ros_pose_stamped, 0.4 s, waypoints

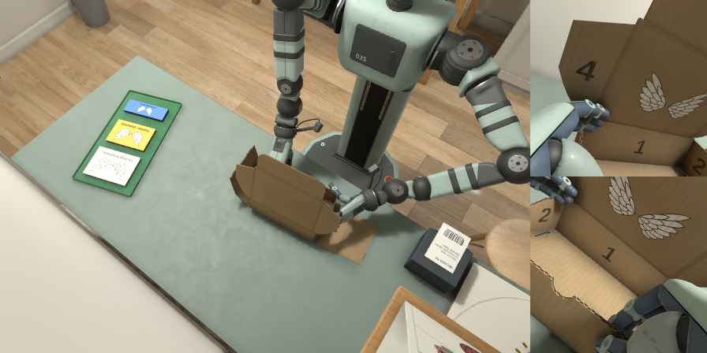R 479 -55 900, 2 25 -97, 100 6 4, 0, tips 14 32 104, 17 41 104, 7 42 104, -11 42 102. L 520 85 925, 20 -94 -28, -98 -18 -9, 81, tips 13 26 94, 18 -104 95, 4 -105 96, -6 -105 92. Base. Camera 952 234 1878, -38 -30 -88, -58 82 -3
right_pose: {position: {x: 0.4787, y: -0.0552, z: 0.8998}, orientation: {x: -0.677, y: -0.725, z: -0.099, w: 0.077}}
right_gripper: {position: 0.0000}
right_thumb: {thumb_x: 0.0139, thumb_y: 0.0324, thumb_z: 0.1037}
right_index: {index_x: 0.0174, index_y: 0.0412, index_z: 0.1042}
right_middle: {middle_x: 0.0068, middle_y: 0.0418, middle_z: 0.1042}
right_ring: {ring_x: -0.0106, ring_y: 0.0423, ring_z: 0.1016}
left_pose: {position: {x: 0.5196, y: 0.0851, z: 0.9245}, orientation: {x: 0.598, y: -0.531, z: 0.484, w: 0.355}}
left_gripper: {position: 0.0806}
left_thumb: {thumb_x: 0.0125, thumb_y: 0.0257, thumb_z: 0.0939}
left_index: {index_x: 0.0178, index_y: -0.1042, index_z: 0.0948}
left_middle: {middle_x: 0.0042, middle_y: -0.1046, middle_z: 0.0959}
left_ring: {ring_x: -0.0062, ring_y: -0.1047, ring_z: 0.0921}
base: {forward: 0.0000, left: 0.0000, turn_left: 0.000}

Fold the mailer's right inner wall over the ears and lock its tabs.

right_pose: {position: {x: 0.4759, y: -0.0553, z: 0.8866}, orientation: {x: -0.679, y: -0.724, z: -0.094, w: 0.078}}
right_thumb: {thumb_x: 0.0186, thumb_y: 0.0662, thumb_z: 0.0825}
right_index: {index_x: 0.0159, index_y: 0.0242, index_z: 0.0947}
right_middle: {middle_x: 0.0041, middle_y: 0.0325, middle_z: 0.0986}
right_ring: {ring_x: -0.0099, ring_y: 0.0384, ring_z: 0.0999}
left_pose: {position: {x: 0.5168, y: 0.0851, z: 0.9099}, orientation: {x: 0.588, y: -0.541, z: 0.496, w: 0.340}}
left_thumb: {thumb_x: 0.0126, thumb_y: 0.0257, thumb_z: 0.0939}
left_index: {index_x: 0.0177, index_y: -0.1040, index_z: 0.0944}
left_middle: {middle_x: 0.0035, middle_y: -0.1044, middle_z: 0.0958}
left_ring: {ring_x: -0.0140, ring_y: -0.1026, ring_z: 0.0943}
base: {forward: 0.0003, left: 0.0002, turn_left: 0.000}
